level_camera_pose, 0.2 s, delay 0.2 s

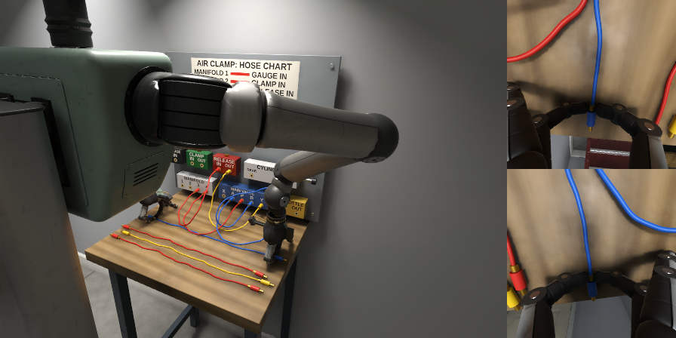R 86 604 736, 2 100 5, 44 -6 90, 6, tips 0 -14 128, 23 98 133, 0 10 131, -23 99 132. L -374 604 947, 1 100 5, -43 5 -90, 9, tips 0 15 128, 23 -102 130, 0 -12 131, -23 -99 132. Base. Camera 604, 1 37 93, 100 -3 0
R522651434502600505544494590006t500500500i500500500m500500500r500500500 L406651487501600505457505410009t500500500i500500500m500500500r500500500 B500500500

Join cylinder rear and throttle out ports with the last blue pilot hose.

R522651434502600505544494590000t500519486i500495504m500470475r500494505 L406652487501600505457505410000t500481487i500510508m500530477r500508506
